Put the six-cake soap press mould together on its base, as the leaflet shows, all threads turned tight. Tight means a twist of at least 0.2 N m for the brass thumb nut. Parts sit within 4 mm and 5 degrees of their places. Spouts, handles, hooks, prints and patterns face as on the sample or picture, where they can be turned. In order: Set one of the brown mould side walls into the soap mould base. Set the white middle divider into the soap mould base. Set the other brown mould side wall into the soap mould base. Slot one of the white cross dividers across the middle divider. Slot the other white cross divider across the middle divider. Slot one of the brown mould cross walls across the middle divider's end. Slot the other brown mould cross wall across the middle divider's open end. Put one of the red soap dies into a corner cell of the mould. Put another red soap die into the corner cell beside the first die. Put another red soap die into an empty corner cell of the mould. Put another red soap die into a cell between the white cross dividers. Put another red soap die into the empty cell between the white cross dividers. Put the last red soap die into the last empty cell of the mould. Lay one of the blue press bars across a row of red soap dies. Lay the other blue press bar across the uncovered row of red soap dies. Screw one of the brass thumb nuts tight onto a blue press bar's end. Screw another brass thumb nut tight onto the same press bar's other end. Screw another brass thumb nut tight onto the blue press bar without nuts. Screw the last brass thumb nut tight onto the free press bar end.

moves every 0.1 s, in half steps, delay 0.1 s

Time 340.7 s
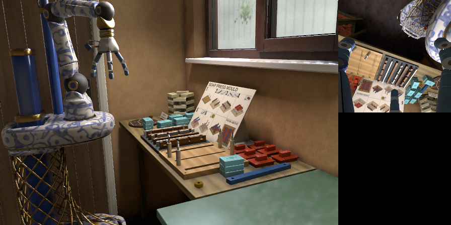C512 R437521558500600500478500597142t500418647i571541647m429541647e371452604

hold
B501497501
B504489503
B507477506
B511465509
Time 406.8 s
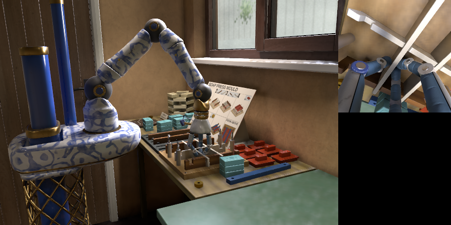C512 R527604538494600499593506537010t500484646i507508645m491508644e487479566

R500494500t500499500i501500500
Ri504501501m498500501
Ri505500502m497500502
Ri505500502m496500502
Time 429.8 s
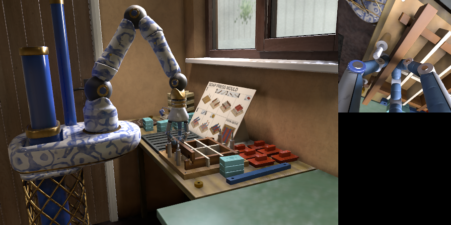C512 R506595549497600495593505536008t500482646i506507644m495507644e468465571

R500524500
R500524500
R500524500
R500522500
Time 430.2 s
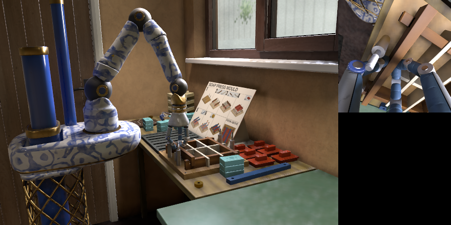C512 R506600549497600495593505536008t500482646i506507644m495507644e472468571

R500520500m516487487e518514503
R500516500
R500514500
R500514500
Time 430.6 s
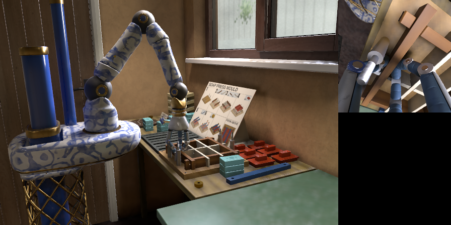C512 R506604549497600495593504536007t500482646i506506644m495506643e475469571

hold
hold
R499512503t500515493i488491491m511490491
R499514503t500505498i496497497m504497497
Rt500499500i501500500m499500500
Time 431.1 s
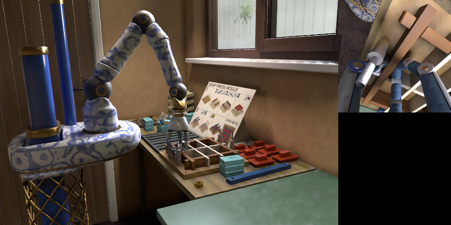C512 R506604549498600495593504536007t500481646i506506644m496506643e475470572

R500510500t500499500i501501500m498501500
R500502500t500499500i501501500m498501500
R499496498t500498500i501501500m497501501
R502494499t500496499i505503500m491503501
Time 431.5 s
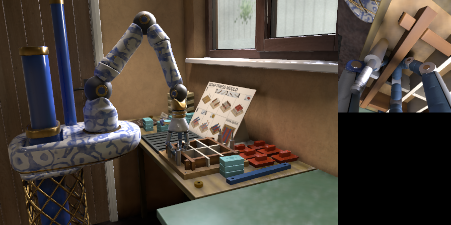C512 R506605550497600495593505536012t500479647i509508644m495507643e476470571

R502490499t500495499i508503501m486504502
R502486499i508502502m482505504
R501486497t500497500i506501502m481505505
R499492498i504501501m483504504
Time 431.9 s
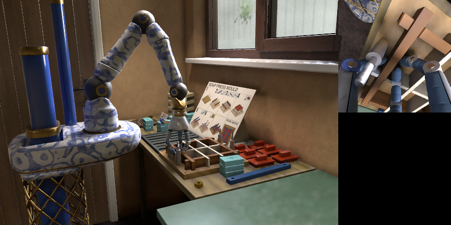C512 R506603550497600495593504536026t500474646i517511646m486510644e474469571

Rm485503504
hold
R501500497t500501501m487503504
hold
hold
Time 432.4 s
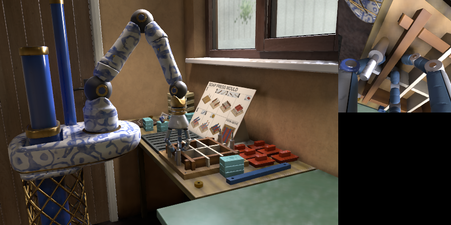C512 R506602550497600495593504536032t500473647i519512646m481512646e473468572

R501490497t500502500m487502504
R502480496501498502500
R502472496501494502500t500502499
R503468498502488503500m491501502
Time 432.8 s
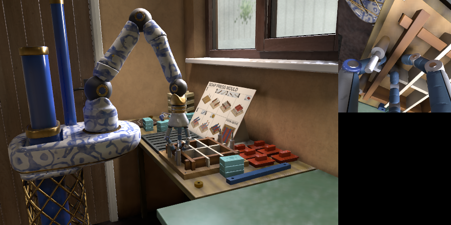C512 R506598549497600496592505538036t500475647i519512646m473513649e471466571

R511462503504478502500m499500500
R520460507505468504500t500497500i504502500m504501498
R534462510506464503500t500495500i506503500m504501497
R547470512506462503500t500496500m503501498
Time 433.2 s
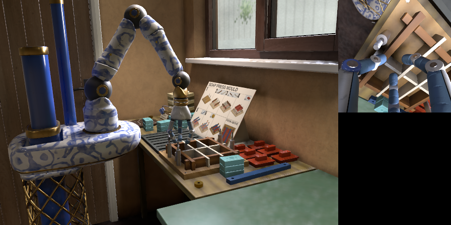C512 R510590551495600499582505556039t500473646i522513646m473514648e467463569

R556478516506462503500
R562486519506464503500
R565488520508464502500
R565488520508462502500e535524500
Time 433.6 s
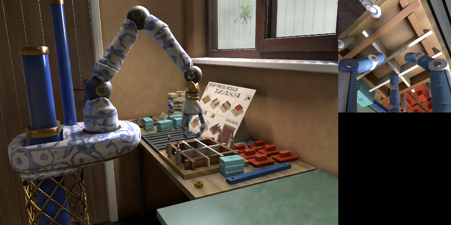C512 R523586554493600502564503577043t500471646i525514646m474514647e472466567

R565488520510462501500e535526500
R567490519510462501500
R567490519509464499500
R567488519509464499500
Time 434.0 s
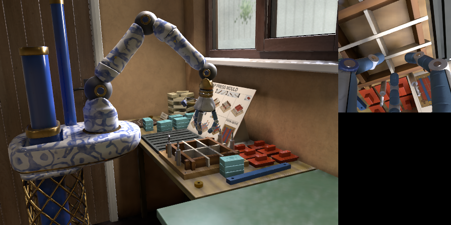C512 R537584558490599506540499591043t500471646i525515646m474514647e480472567

R566488521509462499500
R565488520509462499500
R565488520511464498500
R567488519511464498500
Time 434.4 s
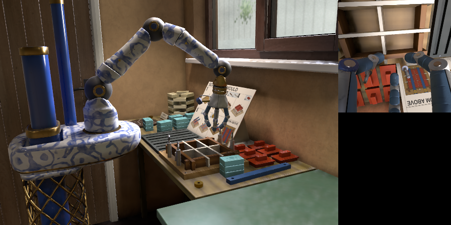C512 R550581563488599509514493599043t500471646i525515646m474514647e488479564

R567490519510464497500
R565490520510464497500
R562492519511464498500
R563496516511466498500
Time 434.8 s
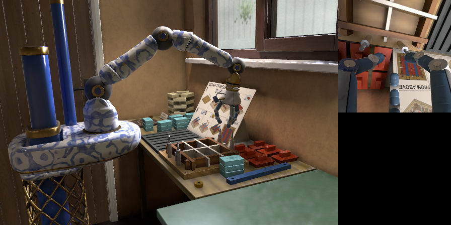C512 R564579566486598512488486598043t500471646i525515646m474514647e497490562

R556512516510470497500
R546530515509474495500
R534554510507482496500
R525570506505488497500
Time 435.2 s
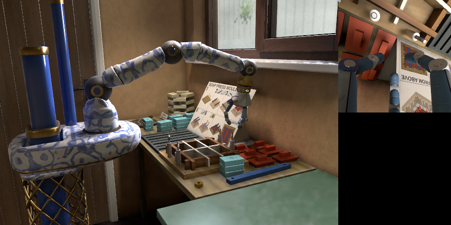C512 R574585569485598515469481593042t500471646i525515646m474514647e505505559

R514570504
R505558501502498499500
R500540500
R500526500
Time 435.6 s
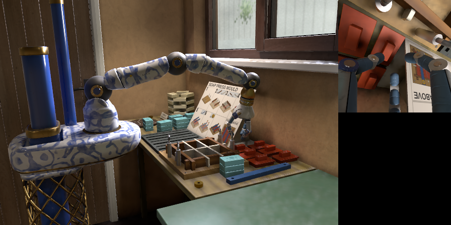C512 R576597570485598516466480592042t500471646i525515646m474514647e507514558

R500512500
hold
hold
hold
hold
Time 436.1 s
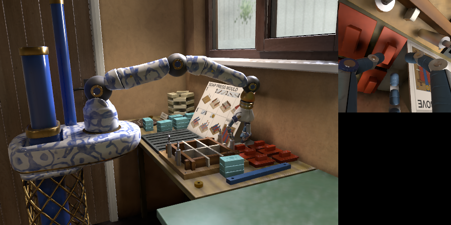C512 R576599570485598516466480592042t500471646i525515646m474514647e508514559

R500510500
R500522500
R500530500500498500500
R500530500
R499528498
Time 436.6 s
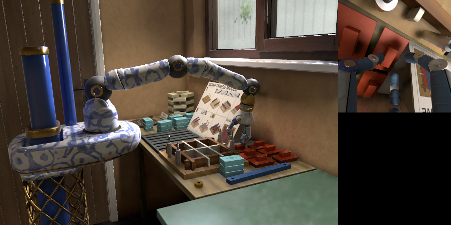C512 R576604570485598516465480592042t500471646i525515646m474514647e508518558

R499522498
hold
hold
hold
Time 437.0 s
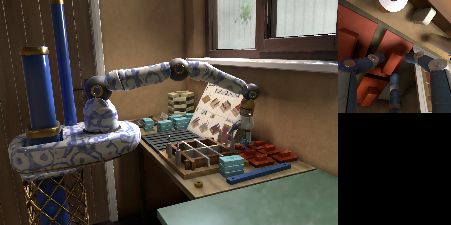C512 R576607570485598516465480592042t500471646i525515646m474514647e509519558

R500500500t500505500i496498500m505498500
hold
Ri496498500m505498500
Rt500505500i496498500m505497500
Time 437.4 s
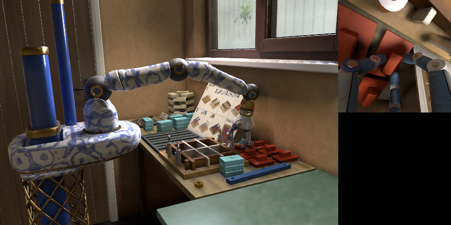C512 R576607570485598516465480592034t500475646i522513646m479512647e509519558

Rt500505500i496498500m505497500
Rt500499500i496498500m505497500
Rt500499500i496497500m506496499
Ri495496500m501498499
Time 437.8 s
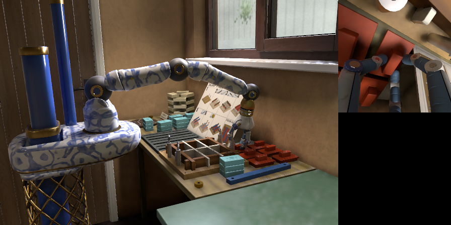C512 R576607570485598516465480592028t500475647i519512647m483511647e509519558

hold
Ri495496499
Ri494496499
hold
Ri494496499
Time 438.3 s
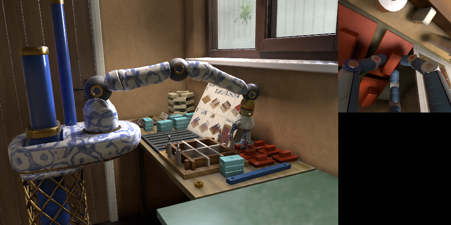C512 R576607570485598516465480592026t500475647i515510648m482510647e509519558

Ri494495499
Ri494495499
Ri493494499
Ri493494498
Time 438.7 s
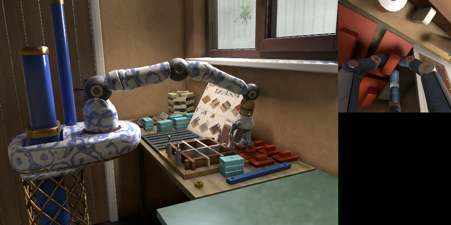C512 R576607570485598516465480592024t500474647i512509649m482510647e509519558

Ri492493498
Rt500507497i491493494m506497497
Rt500512495i486490490m512493494
Rt500516494i482487486m516491492
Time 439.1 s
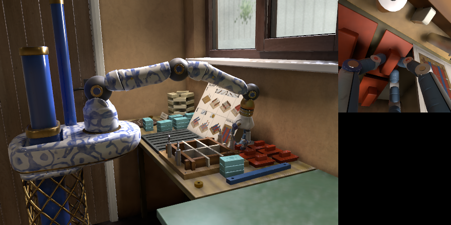C512 R576607570485598516465480592020t500475647i508508648m485508645e509519558

Rt500515494m512493494
Rt500515494i488486490m508494495
Ri489486491m506494496
Ri490486491
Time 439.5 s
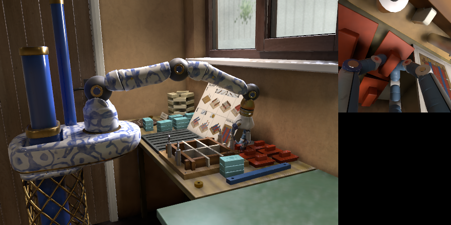C512 R576607570485598516465480592014t500475647i504508646m490507643e509519558

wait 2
R501488502i491485491m506493496
R501476502500502500500
R498466501498508501500
R497460499498514501500e491470512
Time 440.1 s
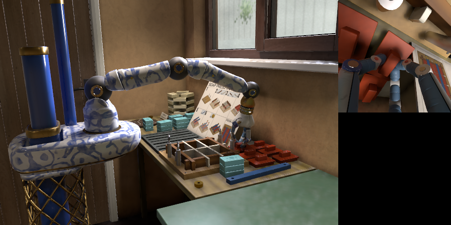C512 R576603570485598516468480593014t500475647i504507646m490506643e508517559

R500448500496524500500i491485492m504493497e488460512
R500438500496532500500e486454508
R500430500496536500500
R498428501496536500500t500517493i493485492
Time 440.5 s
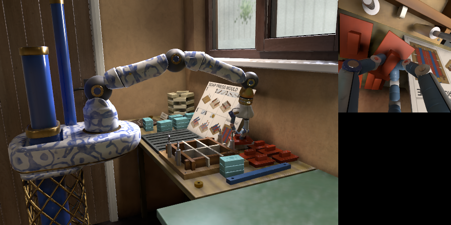C512 R576591570489598516488483598014t500474647i504506646m490505644e505507561

R498426501496538500500
R499428498497538502500
R499428498497538502500
R498432497497538502500i494484493m504494497
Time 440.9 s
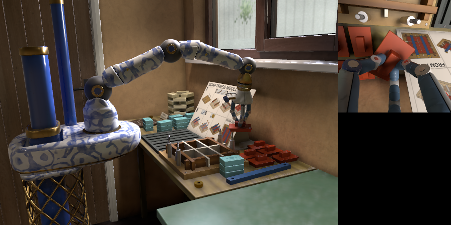C512 R576576570492599515515486598014t500474647i504506646m490505644e501498562

R491442493498538501500
R484456489498538501500
R476472479498538501500
R470486473498538501500
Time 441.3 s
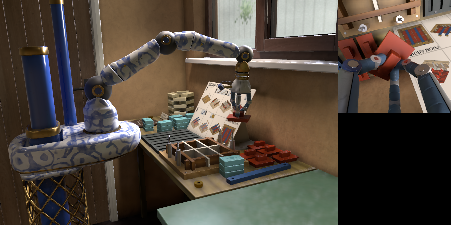C512 R573567567496599516542487590014t500474647i504506646m490505644e496489562

R461504462498538501500
R455516459498538501500
R451522457498536501500t500518492i495484493m503494498
R450524455498536501500e472468503
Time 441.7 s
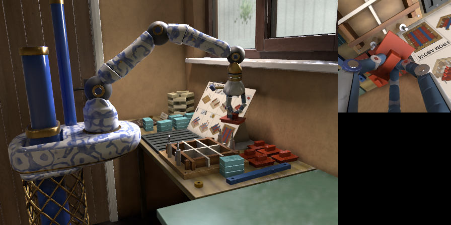C512 R564569559501599516565488575014t500474647i504506646m490505644e489480562

R451528452498538501500
R452530454501538502500
R455538459501534502500
R462546464500530500500i495485493m502493497
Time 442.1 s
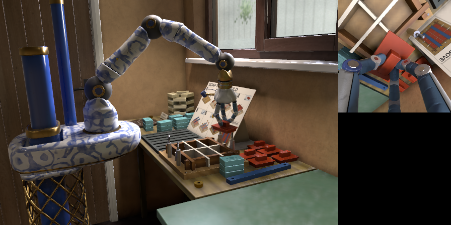C512 R554576550504599516582488555014t500474647i504506646m490505644e484475561

R473554474500522500500
R484552484500512500500
R491540493
R496524498498502501500
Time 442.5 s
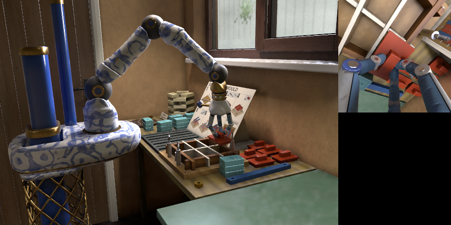C512 R550587546506599515588488546014t500474647i504506646m489505644e486476559

R499510498
hold
hold
hold
R501504502499500503500
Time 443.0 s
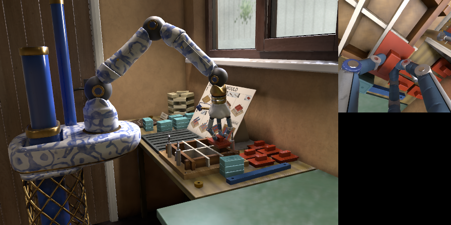C512 R550588546506599515588488546014t500474647i504506646m489505644e486477560

R502508503498500504500m501493498
R504512502496500505500
R503512501494500506500
R501514502
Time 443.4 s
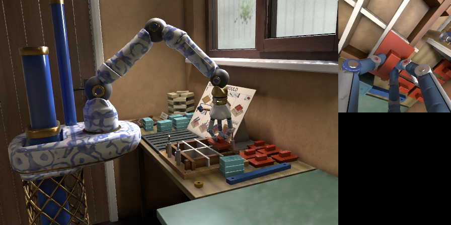C512 R551591546502599512589493546014t500474647i504506646m489505644e489480561

R501516502498500504500
R500516500
R500518500498500501500
R500514500
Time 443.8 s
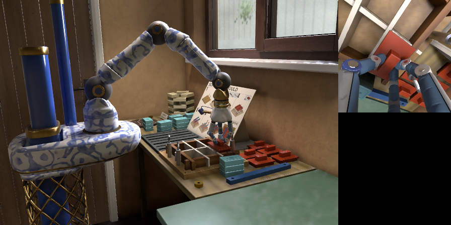C512 R551594546500599511589495546014t500474647i503506645m488505644e490482562

R500512500i497486495
R500512500
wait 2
R500504500
R500496500
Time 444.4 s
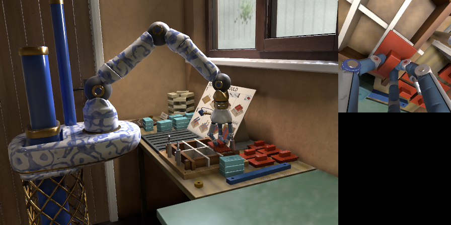C512 R551595546500599510589495546014t500474647i503506645m489505644e491482562

R500488500
R500478500
R500478500
R500484500
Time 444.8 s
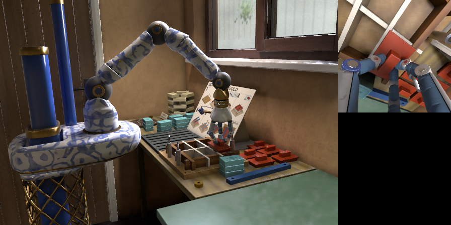C512 R551592546501599510589495546014t500474647i504506646m489505644e489480562

hold
hold
hold
R501502502497500499500
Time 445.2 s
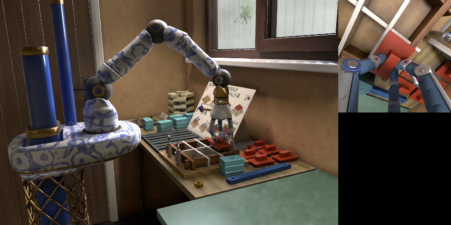C512 R551590546501599510589495546014t500474647i504506646m489505644e489480562

R499504503495500499500
R499508503494498497500
R498510501494498497500
R498514501496500498500
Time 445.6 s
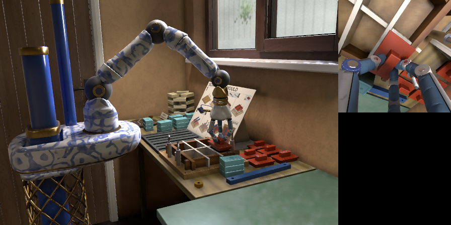C512 R551592547502600506588495547014t500474647i504506646m489505644e489480564

R500518500
R500518500
R500514500m502492497
R500508500
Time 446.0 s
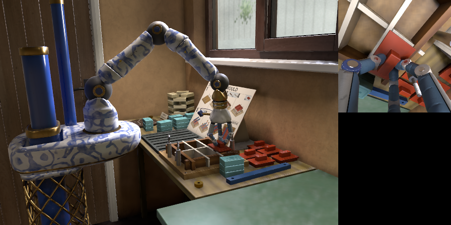C512 R551596547503600506588495547014t500474647i504506646m489505644e490482564

hold
hold
Rt500514494i495493496m502495498
Rt500505499i499496499m501498500
R500498500t500499500i501500500m499500500
